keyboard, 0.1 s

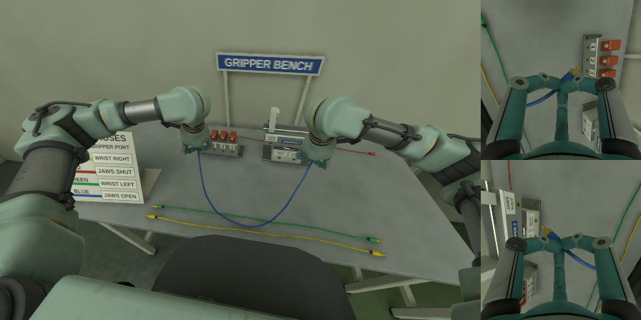R 249 400 377, 26 92 31, -49 40 -77, 2, tips 0 -8 130, 9 2 134, -9 2 134. L -159 401 440, -18 92 36, -28 -40 87, 2, tips 0 8 129, 9 -2 134, -9 -2 134. Base. Camera 622, 0 73 69, 100 0 0

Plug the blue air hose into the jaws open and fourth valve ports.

R> a21 r3 w10 k1 q3 j1 x2 L> d16 r2 w4 k1 e4 l1 x2
